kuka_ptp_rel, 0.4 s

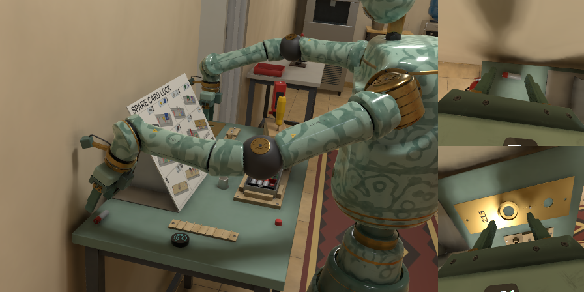R joints 98 30 -116 51 130 -83 41, 623 -316 56, 1 -1 -100, 2 -100 1, 66. L joints 68 32 -45 49 77 -80 22, 695 374 57, 42 -5 -90, -12 -99 0, 62. Torso joints 325. Base. Camera 208 1251 613, 21 -90 -37, -96 -26 8

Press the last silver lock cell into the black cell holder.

L: PTP_REL {A1 -1.74, A2 -0.42, A3 -0.50, A4 0.45, A5 -1.84, A6 1.94, A7 1.85}
